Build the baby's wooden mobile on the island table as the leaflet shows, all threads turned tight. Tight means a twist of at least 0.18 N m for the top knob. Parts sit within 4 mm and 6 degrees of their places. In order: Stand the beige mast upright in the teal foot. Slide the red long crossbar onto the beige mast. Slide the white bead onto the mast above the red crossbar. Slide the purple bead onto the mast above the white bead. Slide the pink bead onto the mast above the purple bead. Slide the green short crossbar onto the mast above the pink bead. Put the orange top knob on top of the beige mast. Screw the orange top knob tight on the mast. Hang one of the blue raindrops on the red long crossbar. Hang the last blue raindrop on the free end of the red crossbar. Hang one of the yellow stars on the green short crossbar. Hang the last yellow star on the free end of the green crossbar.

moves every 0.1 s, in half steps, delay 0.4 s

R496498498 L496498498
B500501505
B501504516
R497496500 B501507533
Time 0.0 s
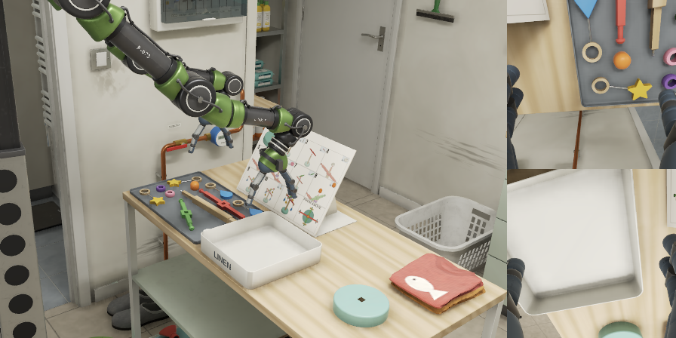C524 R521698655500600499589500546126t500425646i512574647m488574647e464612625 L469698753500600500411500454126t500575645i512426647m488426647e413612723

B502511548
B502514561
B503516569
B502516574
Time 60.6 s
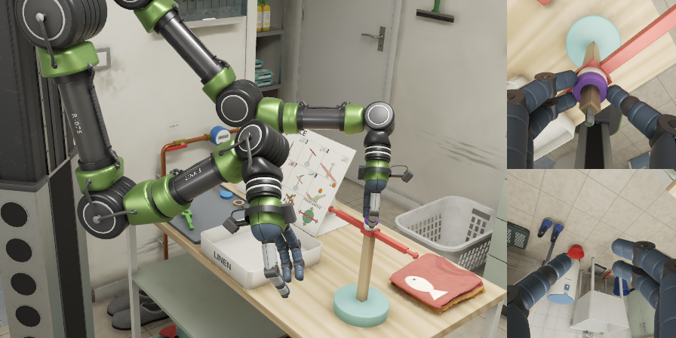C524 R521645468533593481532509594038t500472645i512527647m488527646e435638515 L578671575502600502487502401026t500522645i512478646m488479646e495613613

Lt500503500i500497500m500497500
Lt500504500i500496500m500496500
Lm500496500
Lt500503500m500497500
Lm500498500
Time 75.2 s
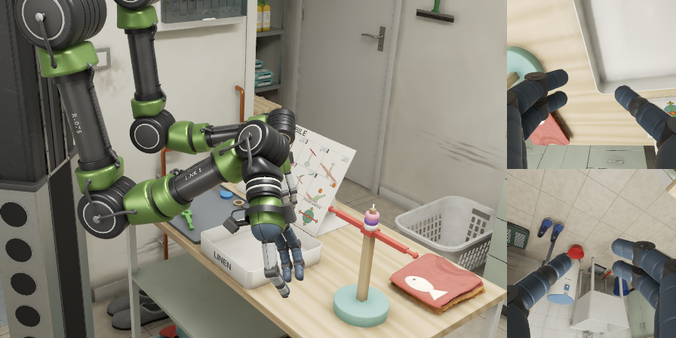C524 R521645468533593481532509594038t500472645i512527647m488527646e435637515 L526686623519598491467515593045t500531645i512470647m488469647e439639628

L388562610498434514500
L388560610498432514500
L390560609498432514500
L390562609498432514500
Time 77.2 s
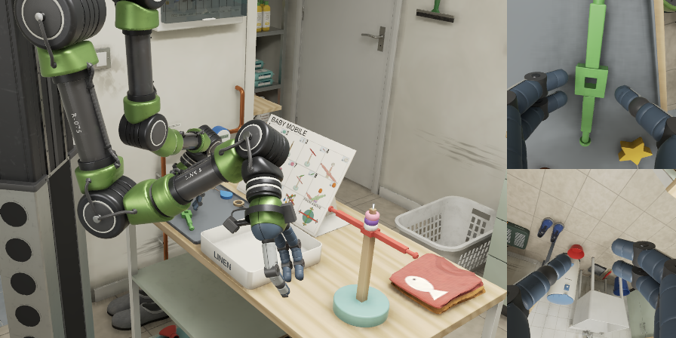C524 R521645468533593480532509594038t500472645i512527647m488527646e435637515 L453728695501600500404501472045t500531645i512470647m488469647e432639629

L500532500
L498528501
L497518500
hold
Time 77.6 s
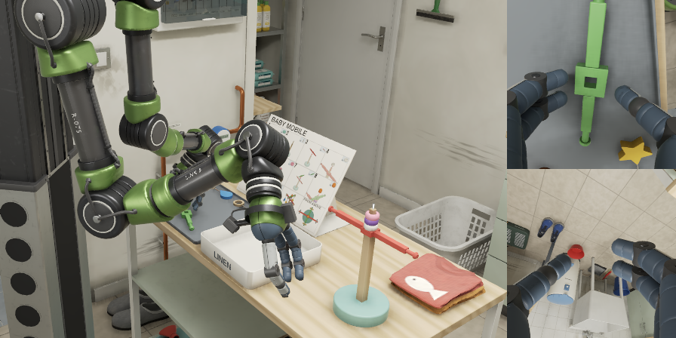C524 R521645468533593480532509594038t500472645i512527647m488527646e435637515 L453729695500600500404500472045t500531645i512470647m488469647e432639629

hold
Lt500496500i500505500m500505500
Lt500495500i500506500
Lm500505500
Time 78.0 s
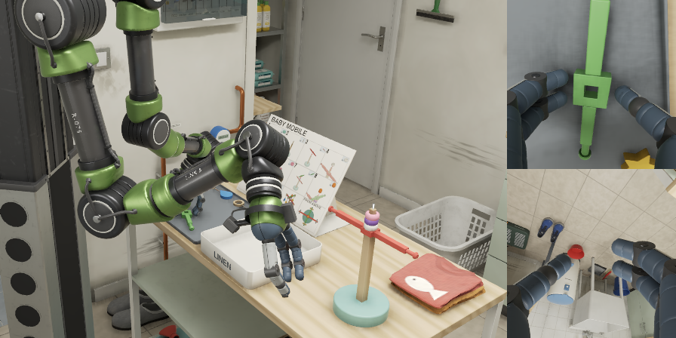C524 R521645468533593480532509594038t500472645i512527647m488527646e435637515 L453734695500600500404500472045t500531645i512470647m488469647e434639632

Lt500495500i500506500m500505500
Lt500495500i500506500m500505500
Li500506500m500505500
Lt500499500i500502500m500501500
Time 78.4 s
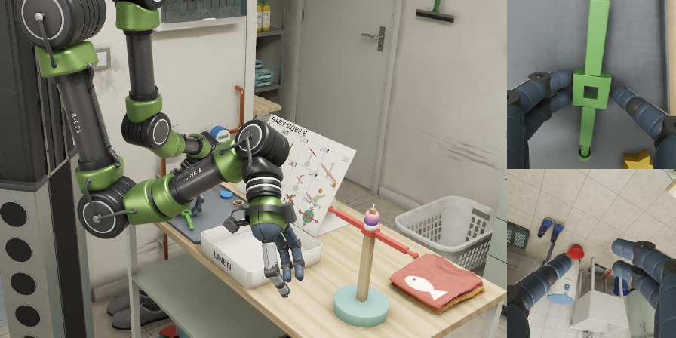C524 R521645468533593480532509594038t500472645i512527647m488527646e435637515 L453734695500600500404500472036t500527645i512475647m488474647e434639632

Lt500491497i500507497m500507498
Lt500482494i500514495m500513496
Lt500477491i500518493m500517494
L498500501t500478491m500517494
Lt500478491i500519493m500518494
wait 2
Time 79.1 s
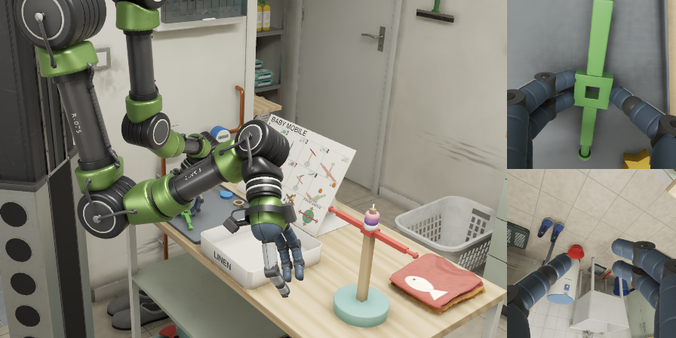C524 R521645468533593480532509594038t500472645i512527647m488527646e435637515 L453734695500600500404500472029t500524645i512478647m488478647e433639632

L499478498
L503458498500498500500
L525442483501488492500
L554438465502478483500
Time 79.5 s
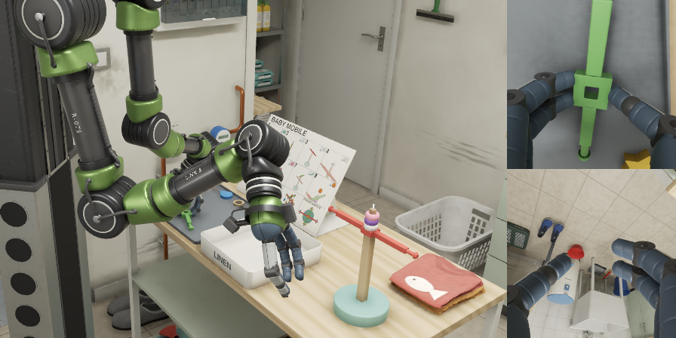C524 R521645468533593480532509594038t500472645i512527647m488527646e435637515 L453734695500600500404500472028t500523645i512478647m488478647e434639632

L588440447505466474500
L612442435505458468500
L626444427505452468500
L628444420502450470500
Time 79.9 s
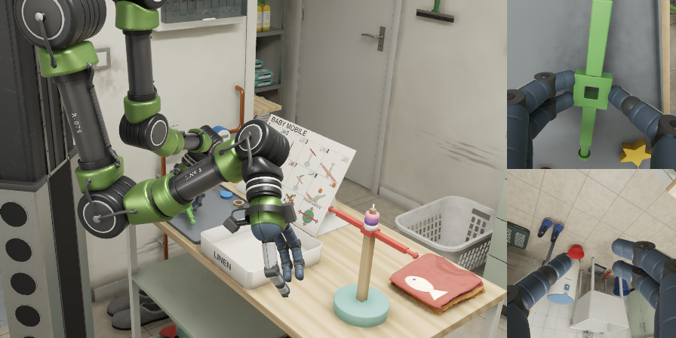C524 R521645468533593480532509594038t500472645i512527647m488527646e435637515 L455727694502600501405502469028t500523645i512478647m488478647e432639630

L627442416502450476500
L625442413500450480500
L621442408500450484500
L617442403499450488500
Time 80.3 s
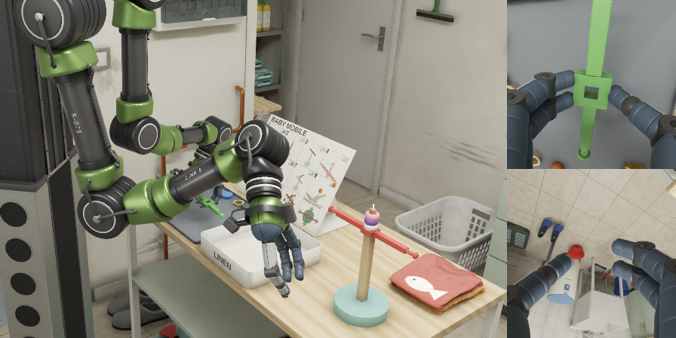C524 R521645468532593480532509594038t500472645i512527647m488527646e435637515 L474717683518598508417519448028t500523645i512478647m488478647e428639623

L611440398497452492500
L608436395493452495500
L605432390492452499500
L603430389490452500500
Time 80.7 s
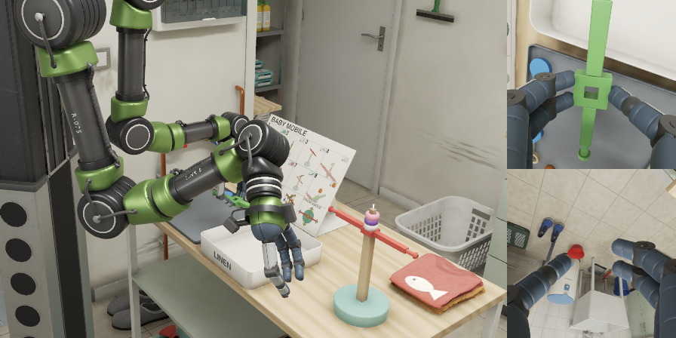C524 R521645468533593480532509594038t500472645i512527647m488527646e435637515 L498706667524596517441528424028t500523645i512478647m488478647e423639624

L599428387490452500500
L598424388488454501500
L596420389487454503500
L595418391487456503500
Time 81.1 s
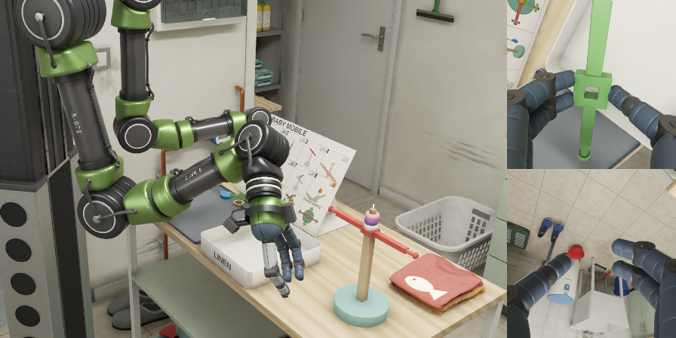C524 R521645468533593480532509594038t500472645i512527647m488527646e435637515 L516695649520596520465526410028t500523645i512478647m488478647e429639628

L594416393485456504500
L594416393485454504500
L596416395485454504500
L596418395485452504500
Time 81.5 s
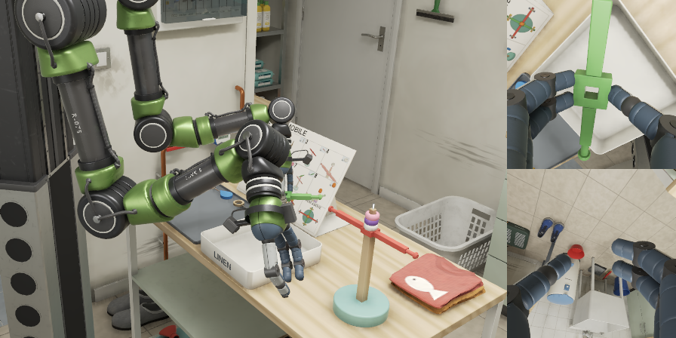C524 R521645468532593480532509594038t500472645i512527647m488527646e435637515 L531684633514597520487521403028t500523645i512478647m488478647e438639630

L594422393485452504500
L595426391485450504500
L594434386487450503500
L594442383487450503500
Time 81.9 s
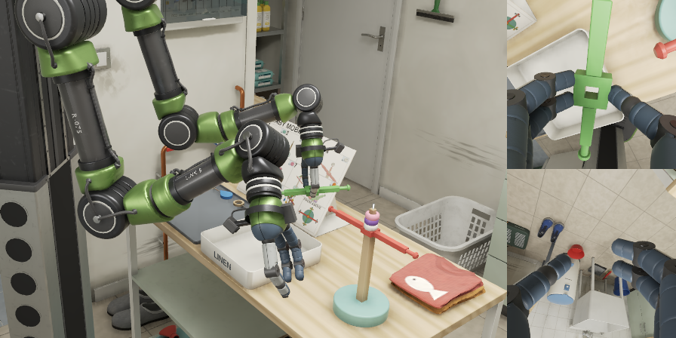C524 R521645468532593480532509594038t500472645i512527647m488527646e435637515 L547670614506599515513514402028t500523645i512478647m488478647e456636629

L587456384488452501500
L576470390490456500500
L556490413493466498500
L536504439495476497500
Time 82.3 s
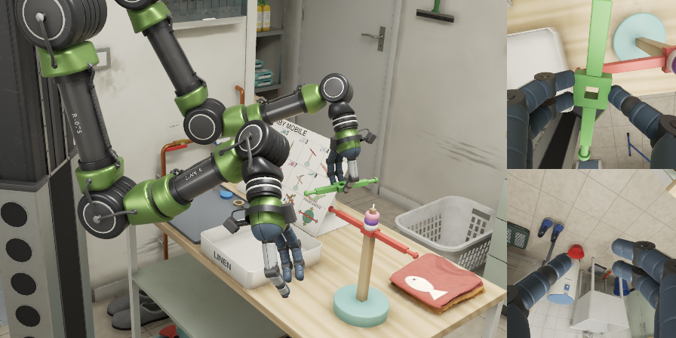C524 R521645468532593480532509594038t500472645i512527647m488527646e435637515 L566657593499600507544507410028t500523645i512478647m488478647e478627621

L517510469
hold
hold
hold
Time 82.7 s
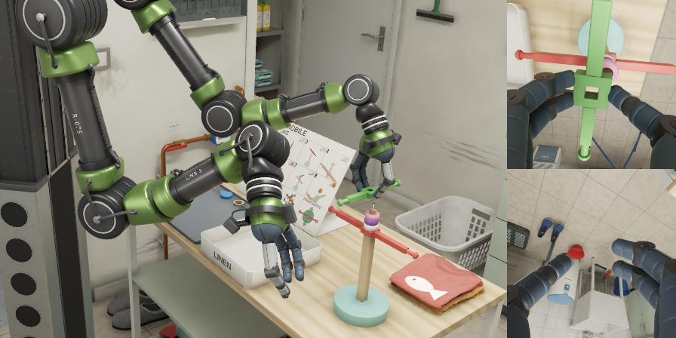C524 R521645467532593480532509594038t500472645i512527647m488527646e435637515 L577654577498600503562504421028t500523645i512478647m488478647e486621614

hold
L497500502502500503500
L497502502507500505500
L497510502508500507500
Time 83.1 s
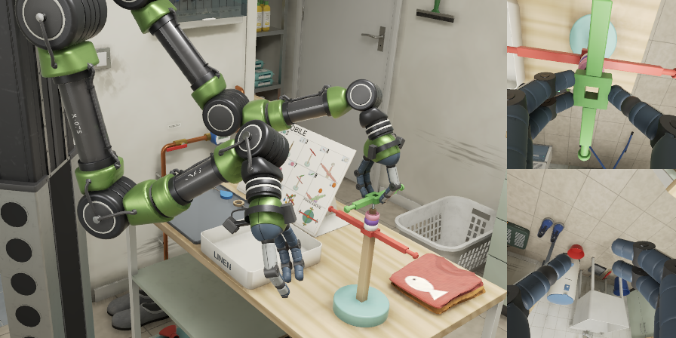C524 R521645468533593481532509594038t500472645i512527647m488527646e435638515 L579655575499600502564502424028t500523645i512478647m488478647e487619612

L497520502507500505500
L497528502
L497530502501500502500
L497530502
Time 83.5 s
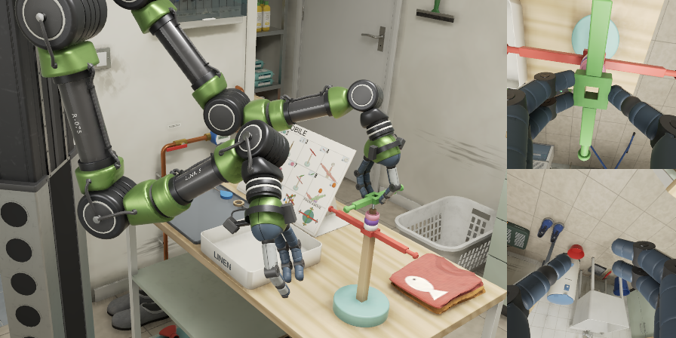C524 R521645468533593481532509594038t500472645i512527647m488527646e435638515 L578655575497600504564505424028t500523645i512478647m488478647e488619612

L497530502t500479492m500519493
L498520501
L498510501
hold
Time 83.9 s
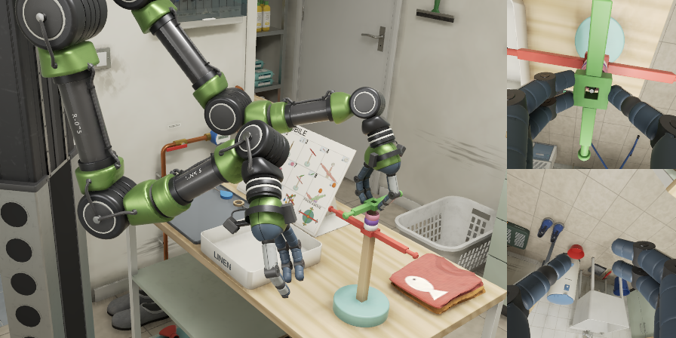C524 R521645468533593481532509594038t500472645i512527647m488527646e435638515 L578661575494600506564508424028t500523645i512478647m488478647e489618612

hold
Lt500484494i500515495m500514495
Lt500495499i500505499m500505499
Lt500501500i500499500m500499500
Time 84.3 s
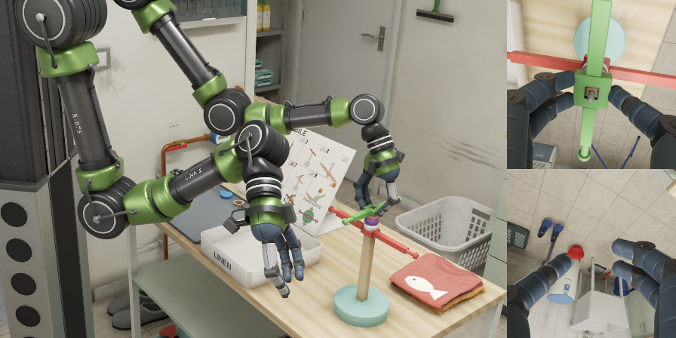C524 R521645467533593481532509594038t500472645i512527647m488527646e435638515 L578664575495600506564508424028t500523645i512478647m488478646e488619612

Lt500502500i500498500m500498500
Lt500502500i500497500m500497500
Lt500503500i500496500m500496500
Lt500503500
Lt500502500i500496500m500497500
Lt500501500i500498500
hold
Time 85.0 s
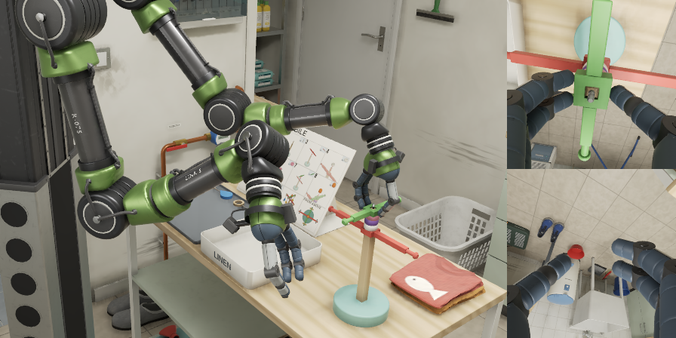C524 R521645468533593481532509594038t500472645i512527647m488527646e435638515 L578664575495600506564508424034t500526645i512475647m488475647e488619612

L497496502t500501501
L498476501
L495456507500498500500t500501500
L480442533500494500500
L458448566498486501500
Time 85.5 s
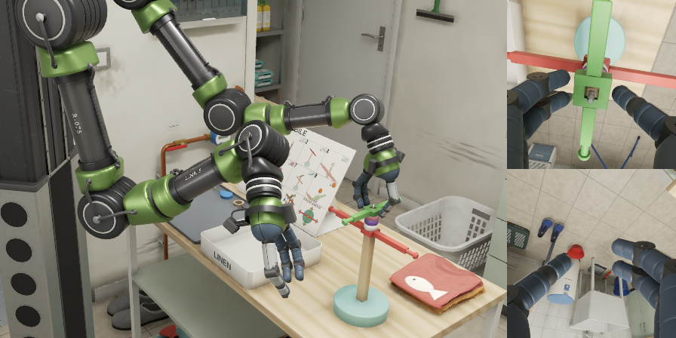C524 R521645468533593481532509594038t500472645i512527647m488527646e435638515 L578664575495600506564508424040t500529645i512471647m488472647e488619612

L433468603497478500500
L419488627497474500500
L410510639497472500500
L409524640497472500500i500502500m500501500
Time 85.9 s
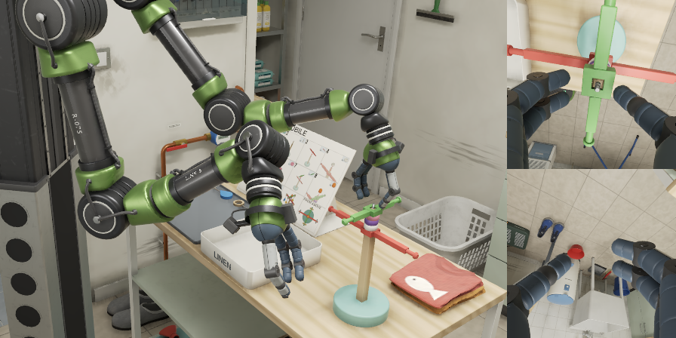C524 R521646467532593481532509594038t500472645i512527647m488527646e435638515 L576656579494600506567508426041t500530645i512471647m488471647e486620614

L409536637496472498500t500499500i500501500
L408544633498472497500
L409550630498472497500
L410556629500472497500
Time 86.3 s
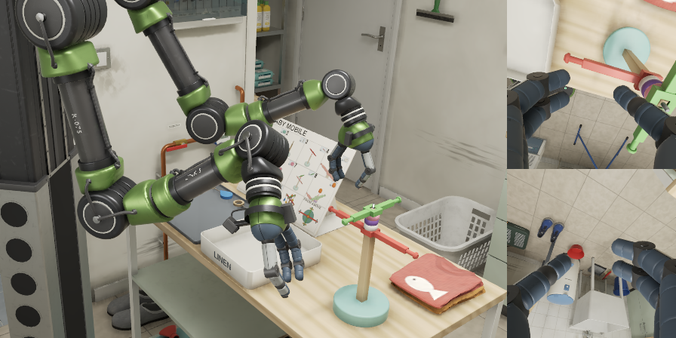C524 R521645468533593481532509594038t500472645i512527647m488527646e435638515 L564655598495600503576506436041t500530645i512471647m488471647e476628621

L410560629500472497500
L412564627500472497500
L410566626500472497500
L412566625502472499500
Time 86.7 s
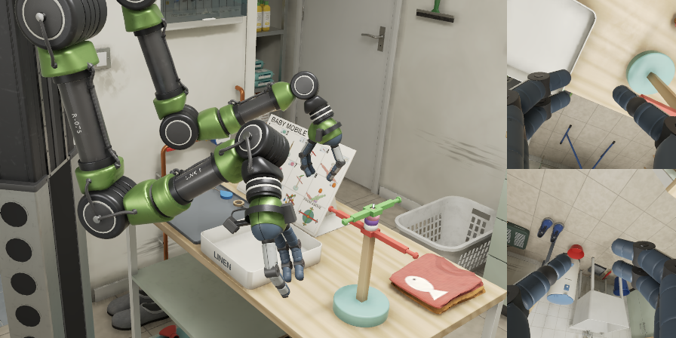C524 R521645468533593481532509594038t500472645i512527647m488527646e435637515 L547664624497600499587503451040t500529645i512472647m488472647e452637630

L408564623502472499500
L407564621503472500500
L404564621503472500500
L404562621503472500500
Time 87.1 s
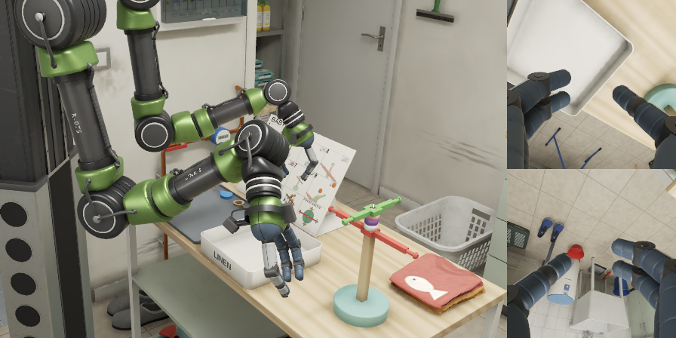C524 R521645468533593481532509594038t500472645i512527647m488527646e435637515 L534674643498600498593501464040t500529645i512472647m488472647e438639631

L402560622504470502500
L401558620504470502500
L402556622504470502500
L402556622504470502500
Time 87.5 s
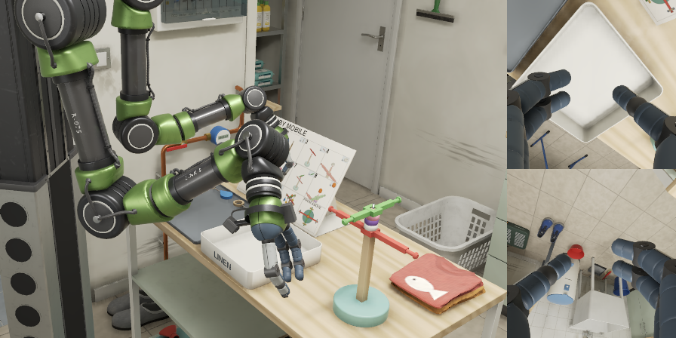C524 R521645468533593481532509594038t500472645i512527647m488527646e435637515 L518685663499600499598501480040t500529645i512472647m488472647e427639627

L403556626502470503500
L404554628501470502500
L407554631501470502500
L409554630501472502500
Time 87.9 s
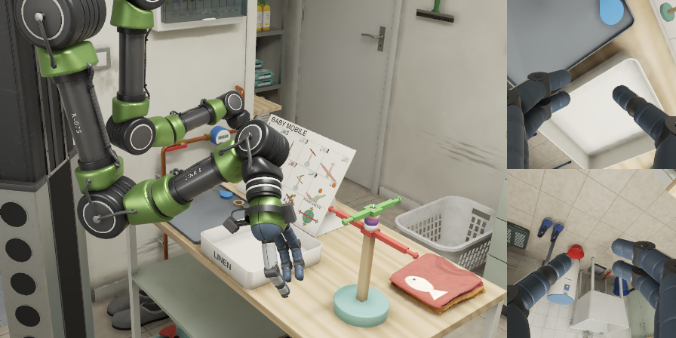C524 R521645468533593481532509594038t500472645i512527647m488527646e435637515 L501695684499600499600501498040t500529645i512472647m488472647e425639622

L410554631503472500500
L410552631502472499500
L410552631502472499500
L410552629502474499500
